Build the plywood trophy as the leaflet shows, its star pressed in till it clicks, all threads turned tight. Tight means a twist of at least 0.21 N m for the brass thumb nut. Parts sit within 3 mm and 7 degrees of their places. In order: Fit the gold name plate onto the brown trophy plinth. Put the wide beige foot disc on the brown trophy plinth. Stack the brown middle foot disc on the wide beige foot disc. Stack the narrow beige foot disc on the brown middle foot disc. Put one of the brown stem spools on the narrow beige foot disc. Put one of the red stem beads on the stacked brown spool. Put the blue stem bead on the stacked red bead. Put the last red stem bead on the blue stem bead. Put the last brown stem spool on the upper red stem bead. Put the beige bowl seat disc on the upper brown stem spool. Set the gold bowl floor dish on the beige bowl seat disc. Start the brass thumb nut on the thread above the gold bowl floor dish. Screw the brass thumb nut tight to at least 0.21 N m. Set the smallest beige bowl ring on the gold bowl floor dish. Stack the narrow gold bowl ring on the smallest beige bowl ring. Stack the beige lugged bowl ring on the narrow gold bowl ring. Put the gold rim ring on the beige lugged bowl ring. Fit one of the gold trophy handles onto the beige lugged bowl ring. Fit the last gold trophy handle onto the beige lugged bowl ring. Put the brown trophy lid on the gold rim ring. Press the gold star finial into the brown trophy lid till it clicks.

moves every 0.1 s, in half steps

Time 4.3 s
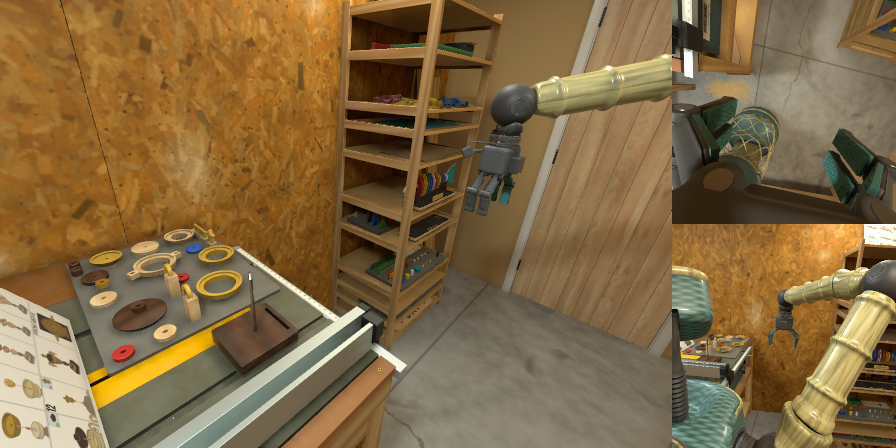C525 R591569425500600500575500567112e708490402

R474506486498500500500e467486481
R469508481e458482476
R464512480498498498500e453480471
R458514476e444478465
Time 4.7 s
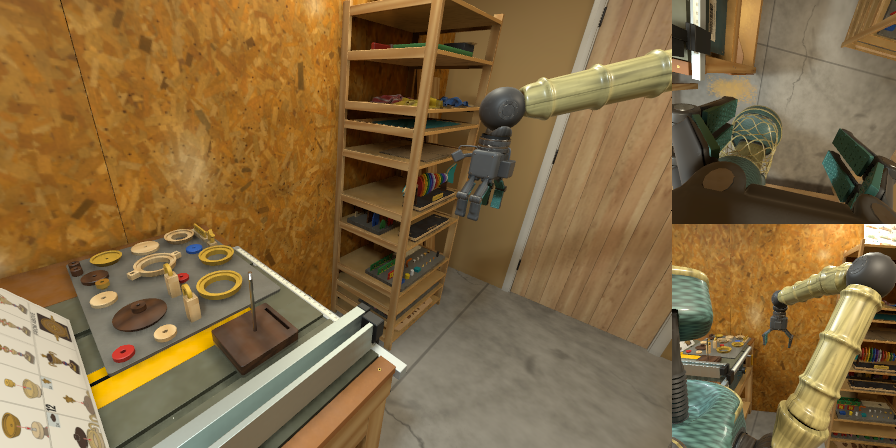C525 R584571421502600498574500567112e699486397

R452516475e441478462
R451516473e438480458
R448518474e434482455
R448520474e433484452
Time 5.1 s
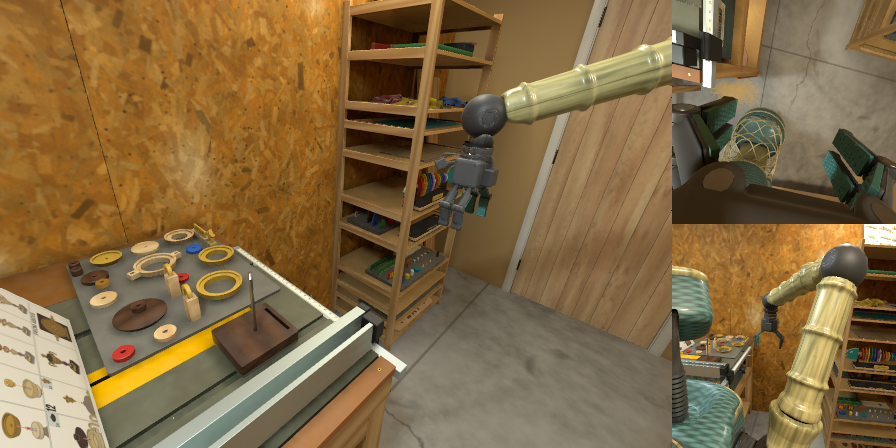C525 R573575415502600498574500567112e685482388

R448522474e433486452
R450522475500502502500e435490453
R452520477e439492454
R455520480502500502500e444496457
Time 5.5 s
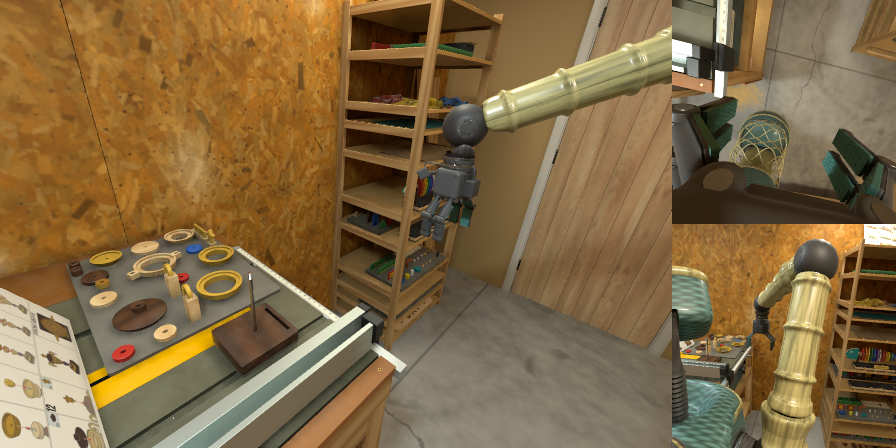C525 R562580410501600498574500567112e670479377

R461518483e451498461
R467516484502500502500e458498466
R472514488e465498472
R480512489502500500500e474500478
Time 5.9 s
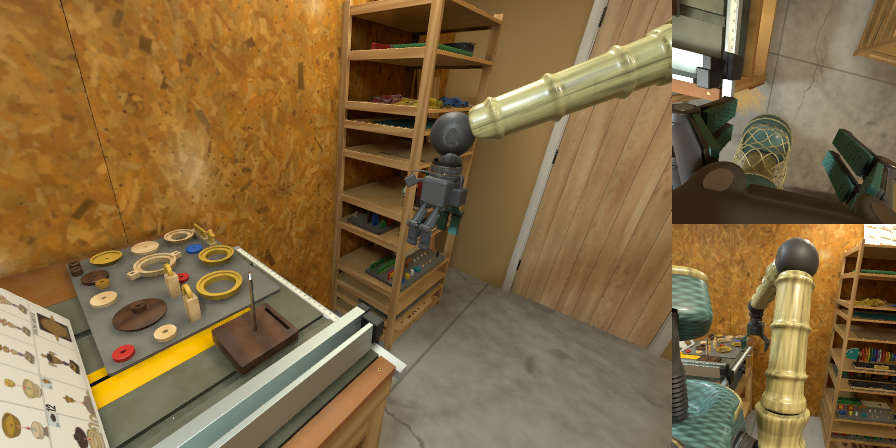C525 R555583407500600499574500567112e660479370

R487506493502500500500e485502484
R495502497
hold
hold
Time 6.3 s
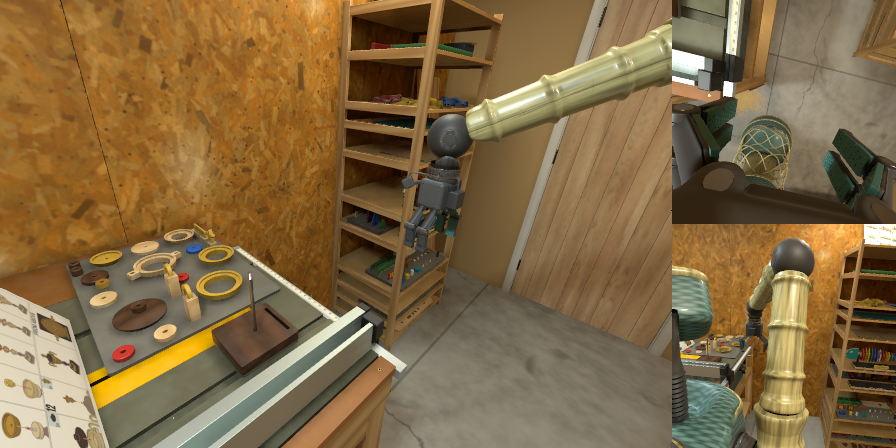C525 R554584407500600500574500567112e658479368

B500500498
B500500491
B500500481
B500500470
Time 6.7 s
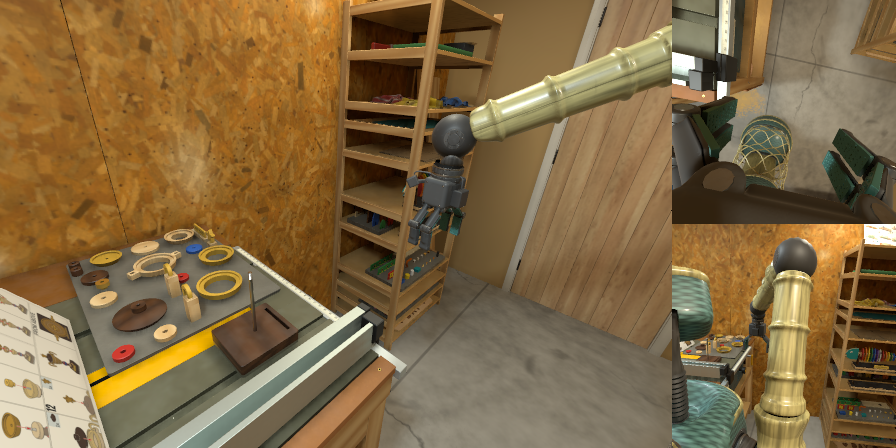C525 R559584411500600500577500564112e661479368

R502498502 B500500460
B500500451
R502500500 B500500443
B500500436
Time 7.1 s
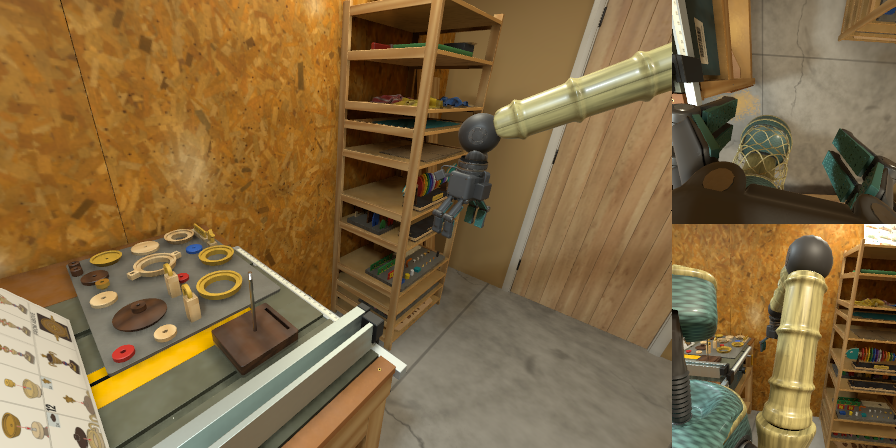C525 R580584426500600500586500551112e673479368

R502500500 B500500430
B500500426
B500500422
R502498498 B500500420
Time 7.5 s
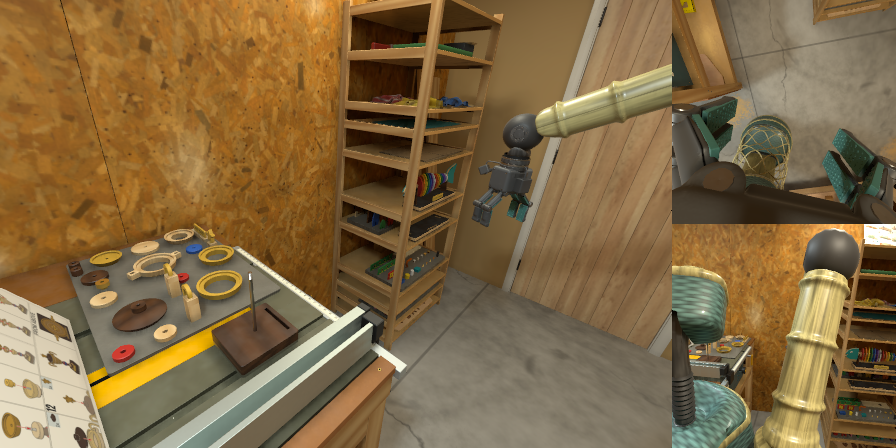C525 R615584441500600500595500530112e691479364

B500500420
B500500422
R498500500 B500500425
B500500430
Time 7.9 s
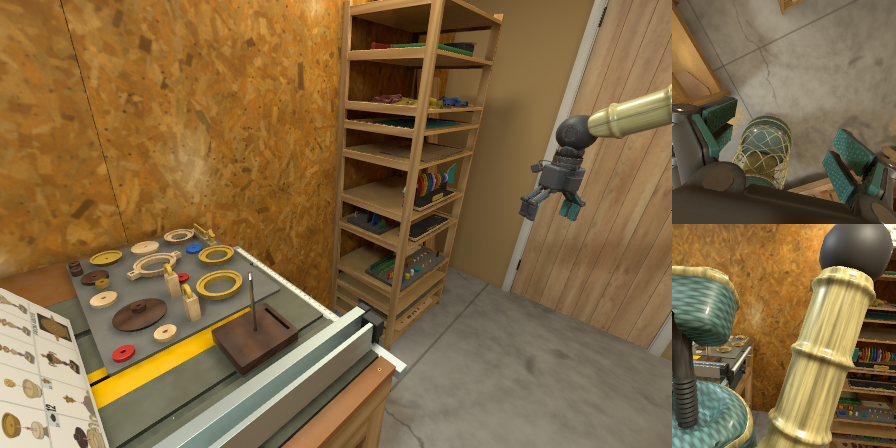C525 R653584448500600500600500507112e710479355

B500500434
R498500500 B500500441
B500500449
B500500458
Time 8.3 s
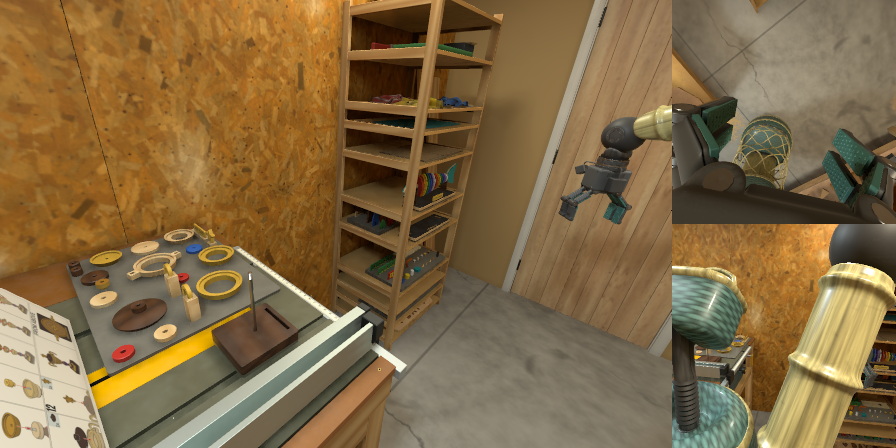C525 R681584448500600500600500490112e722479346

R496500499 B500500469
B500500479
B500500489
R496500501
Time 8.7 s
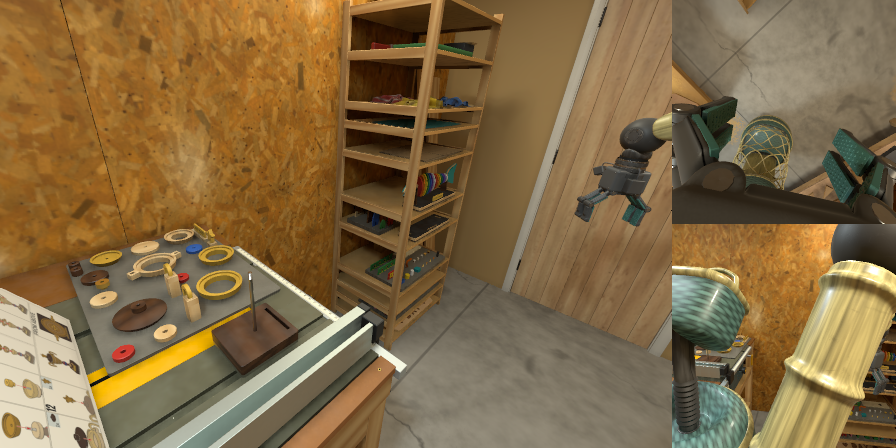C525 R690584446500600500599500485112e726479341

hold
hold
hold
hold
B502500501
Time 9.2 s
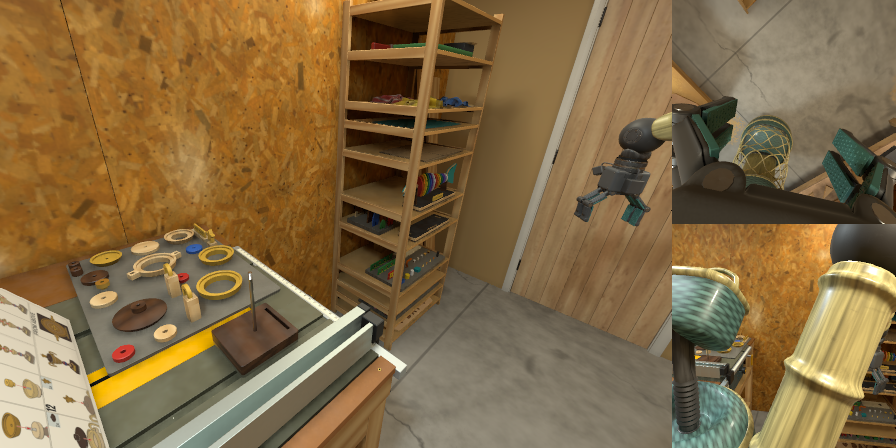C525 R690584447500600500599500485112e725479341

B506500504
B511500508
B516500513
B522500517
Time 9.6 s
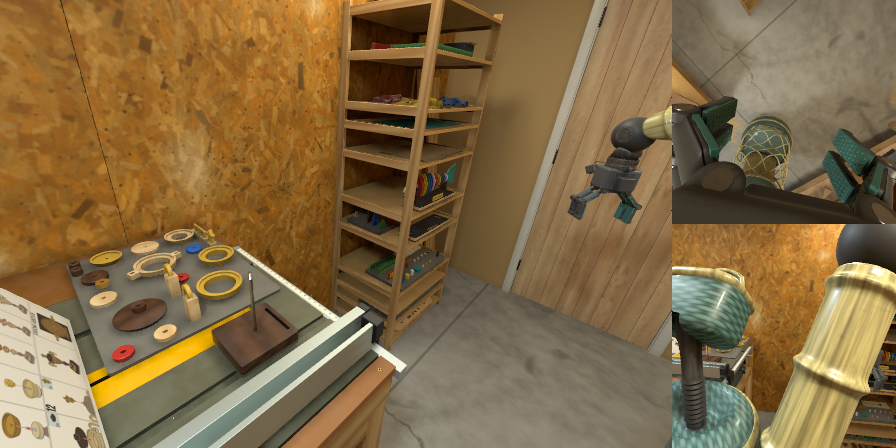C525 R687584451500600500599500487112e725479347

B528501521
R498502502 B534501526
B539501528
R498500502 B543501531
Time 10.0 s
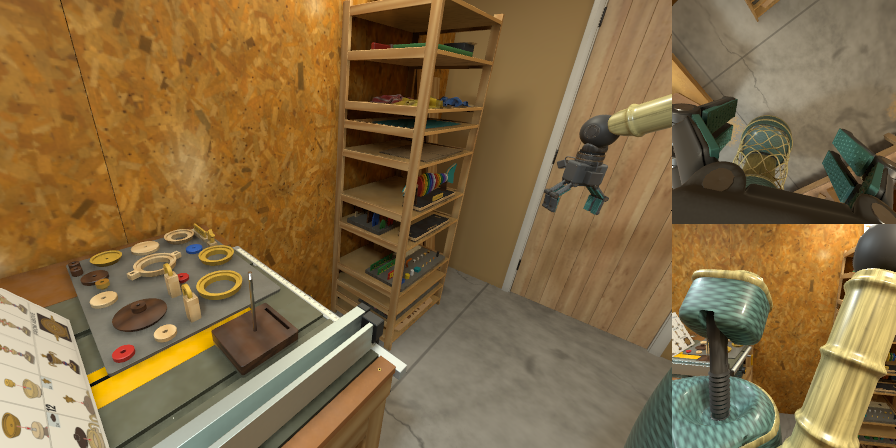C525 R675584467500600500600500494112e721479366

B548502535
B552502539
B556502541
B560502544
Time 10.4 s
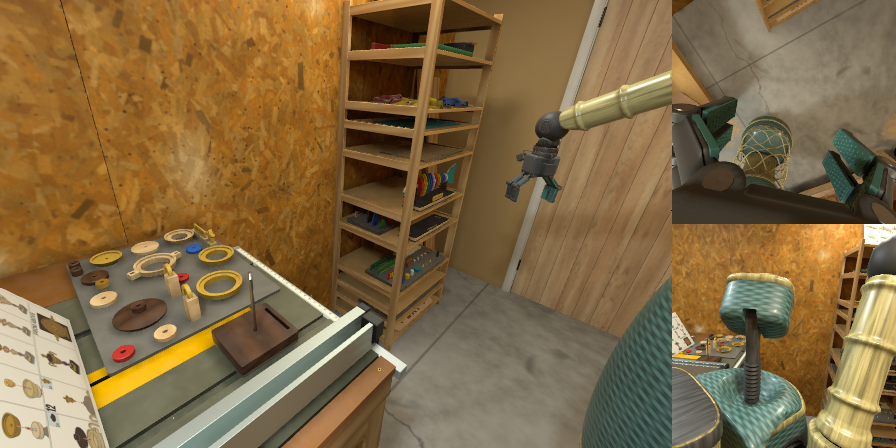C525 R656584489500600500600500506112e714479394

B563503546
B565503549
B568503549
B570503550
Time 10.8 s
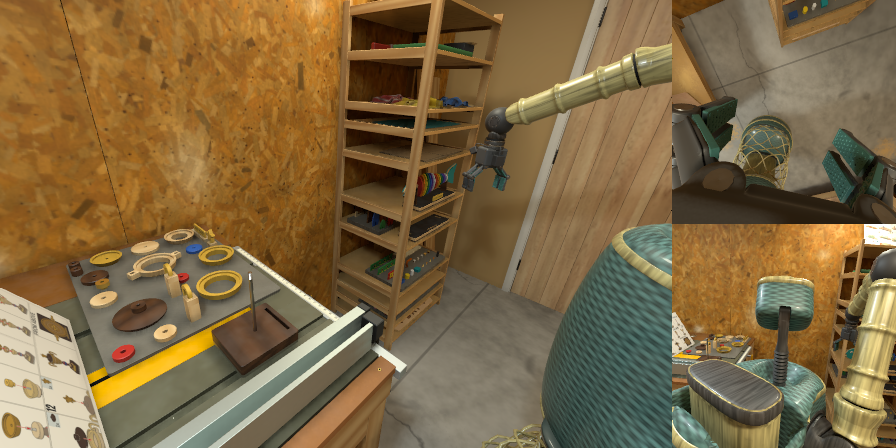C525 R628584514500600500598500521112e699479429

B571504553
B573504554
R496500499 B574504553
B573504553
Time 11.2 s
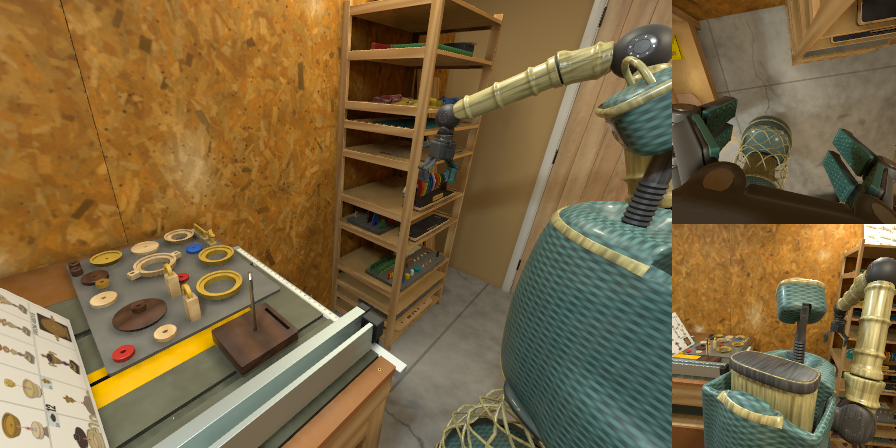C525 R597584535500600500594500535112e677479465

B573504553
B573504553
B572504552
B570504551
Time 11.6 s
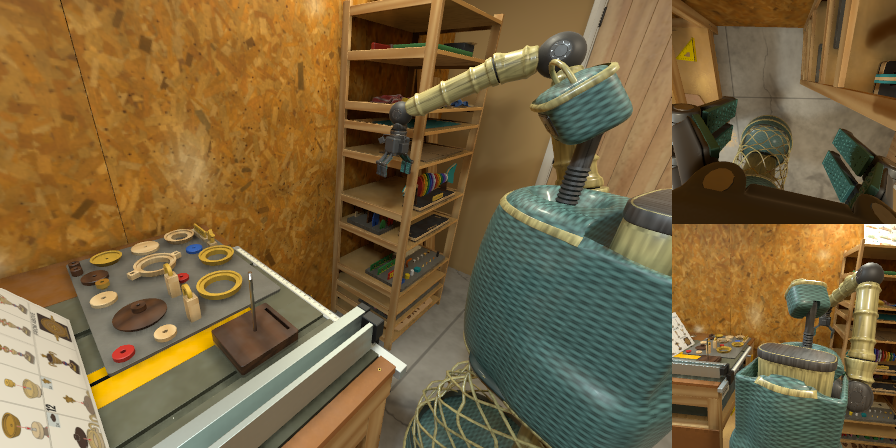C525 R559584552500600500587500550112e649479496

B568503549
B565503547
B563503547
B560503544
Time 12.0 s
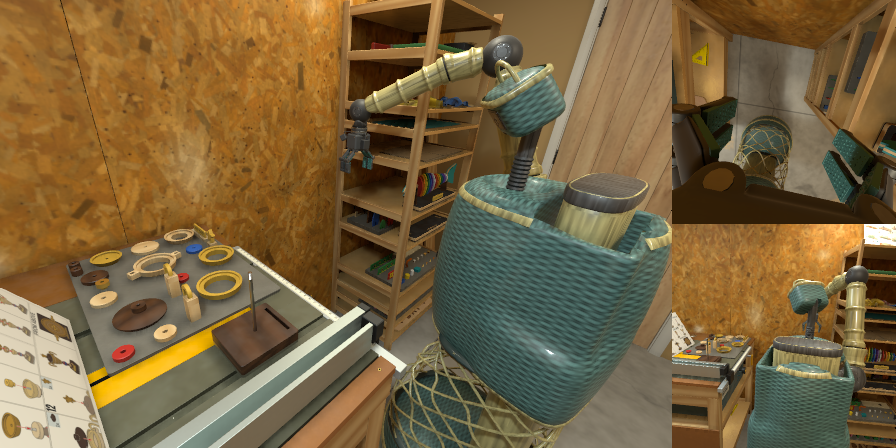C525 R522584562500600500578500563112e620479520

B557503541
B552502538
B548502534
R502498498 B544502531
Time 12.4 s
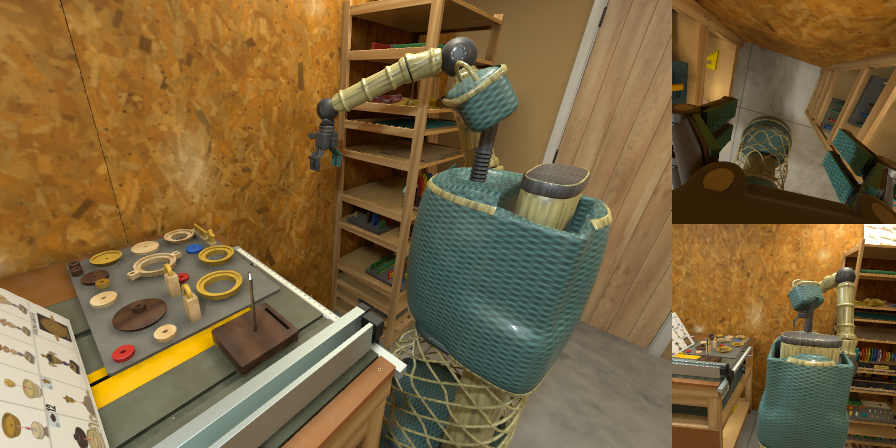C525 R487584566500600500569500573112e594479536

B539502528
B534501523
B529501518
B523501515
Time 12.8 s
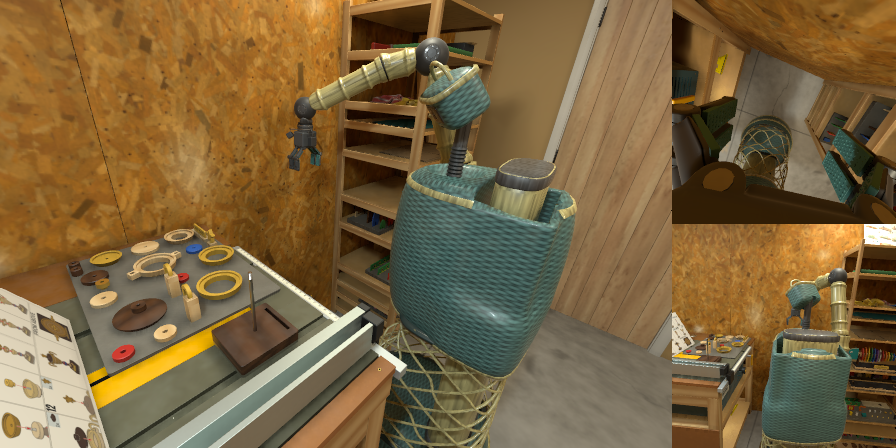C525 R466584567500600500563500578112e576479545

R502500500 B517501512
B512501507
R504498499 B506501504
hold
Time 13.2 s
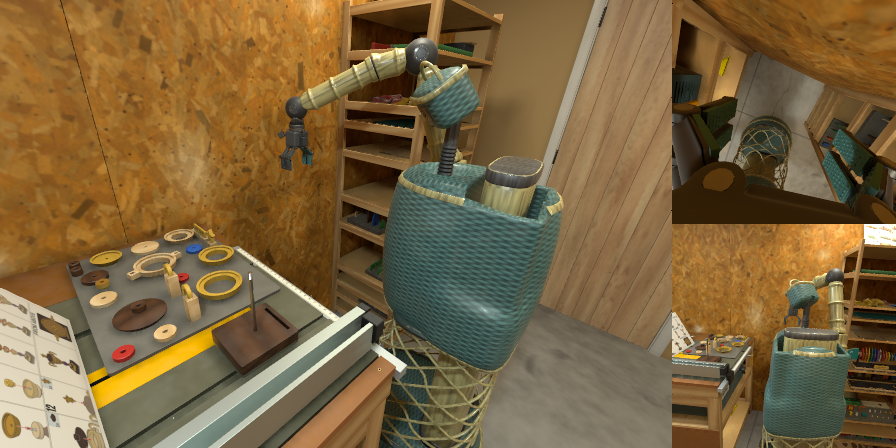C525 R460584568500600500561500579112e569479548

hold
hold
hold
hold
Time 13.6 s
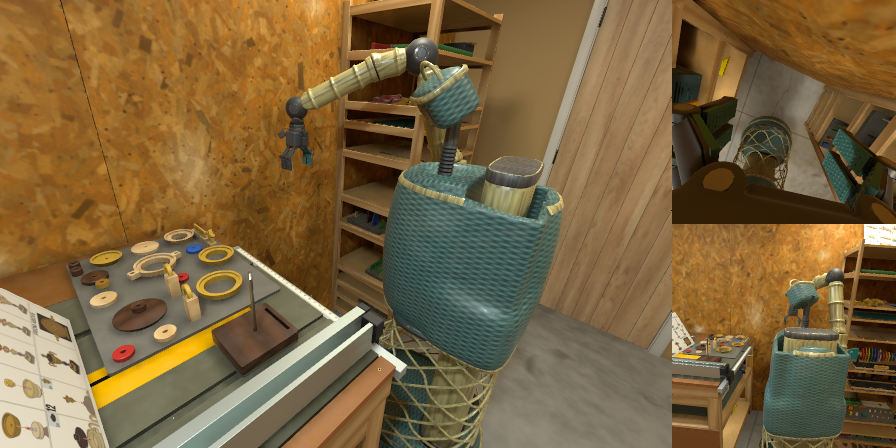C525 R460584567500600500561500579112e569479548

hold
hold
hold
hold
B500500500
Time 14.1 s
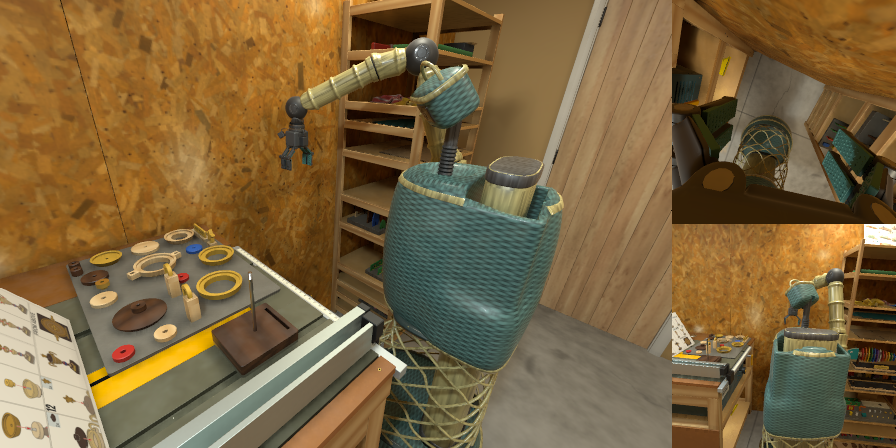C525 R460584567500600500561500580112e569479548

B500500505
B500500513
B500500523
R498500498 B500500532
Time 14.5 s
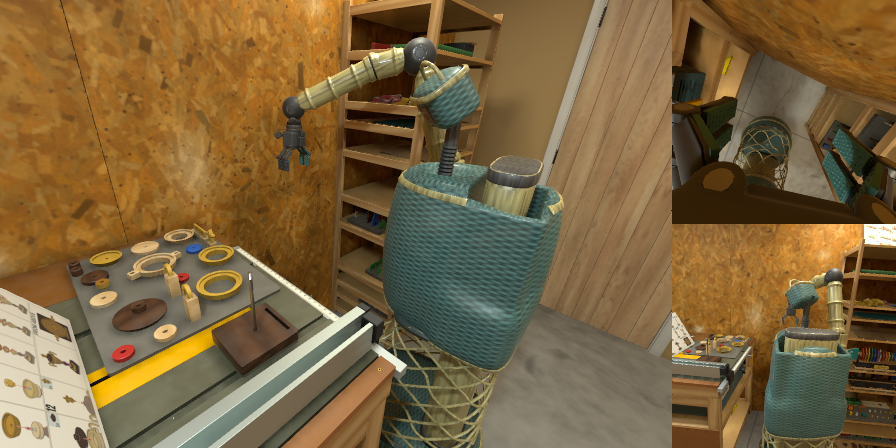C525 R457584563500600500558500581112e566479547

R498500498 B500500542
R498500498 B500500549
R498500498 B500500557
R498500498 B500500563
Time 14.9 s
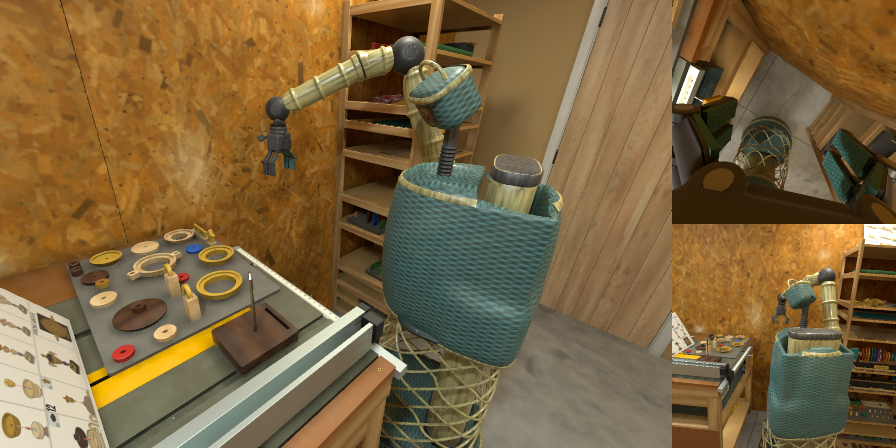C525 R443584541500600500545500589112e555479543

B499500570
B499500574
R500498498 B499500577
B499500579
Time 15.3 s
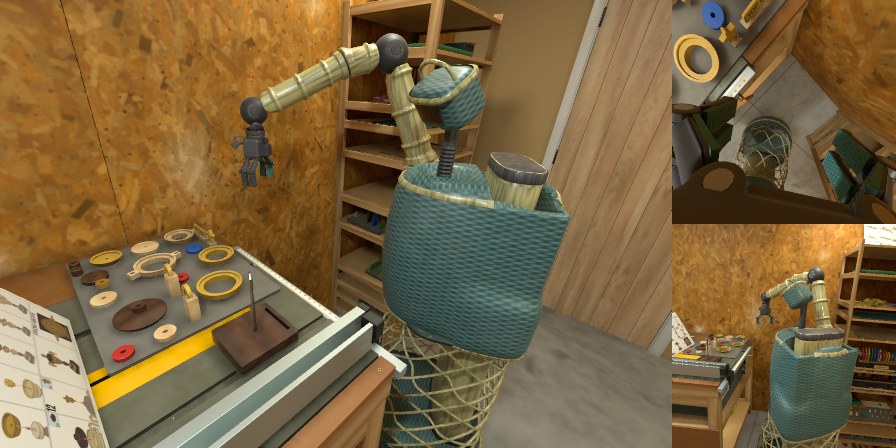C525 R432584511500600500527500596112e539479533

R500500498 B500500580
B500500582
B499500579
B499500576
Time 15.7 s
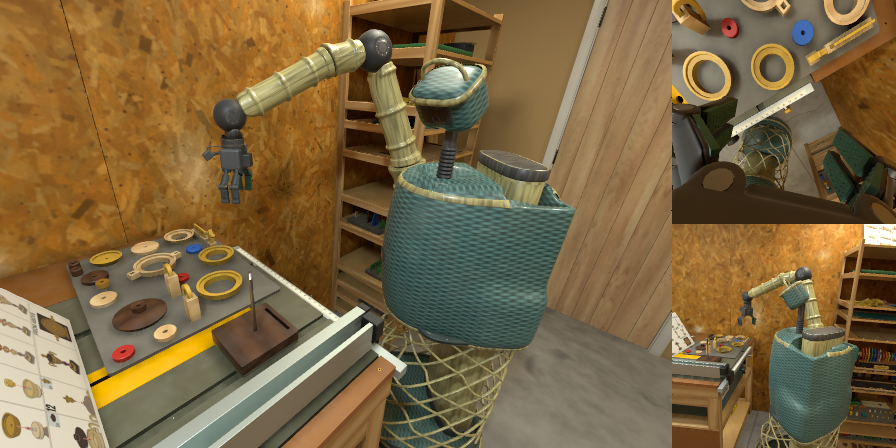C525 R425584466500600500500500600112e524479518

B499500574
B499500570
R500500500 B499501564
B500501557
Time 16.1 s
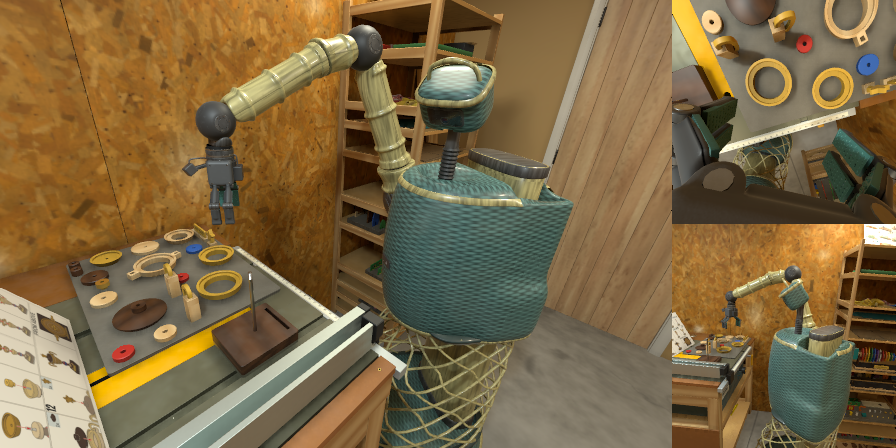C525 R430584431500600500479500598112e515479503

B500501549
R500500502 B499501540
B499501532
B500501524
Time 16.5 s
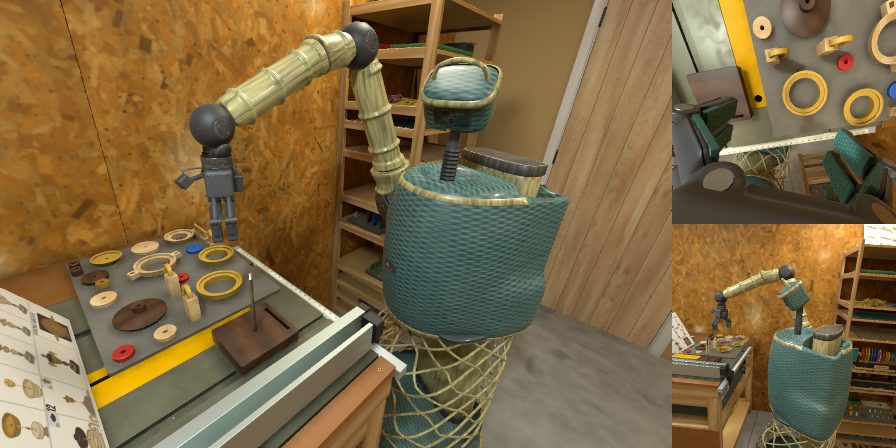C525 R435584411500600500466500594112e511479493

B500501514
R498502502
hold
hold
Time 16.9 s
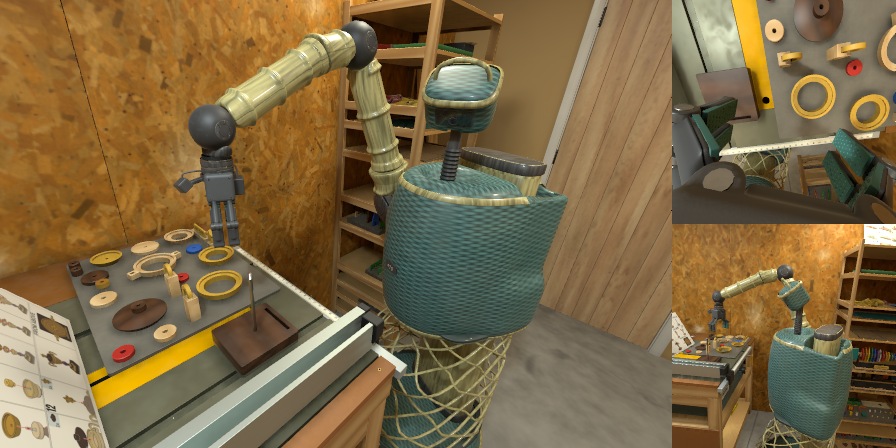C525 R437584408500600500464500593112e510479491

hold
R494502509 B500500500
R484506525500502500500
R469514548500510500500
